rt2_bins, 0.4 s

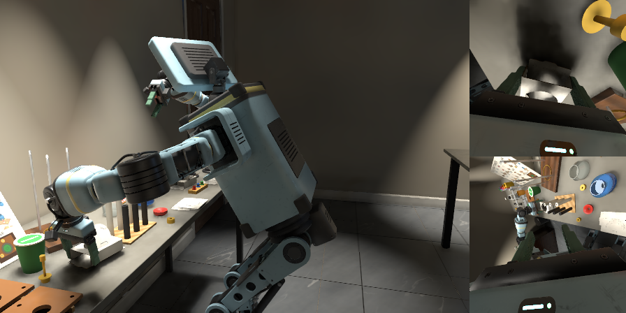R 453 -89 403, 0 78 -63, 2 -63 -78, 55. L 390 469 33, -2 -21 -98, 99 -14 1, 85. Base. Camera -306 1271 533, 28 -94 -21, -96 -28 -1

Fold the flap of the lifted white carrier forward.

0 128 128 128 128 128 128 128 129 115 204 98 130 134 68 128 128 128
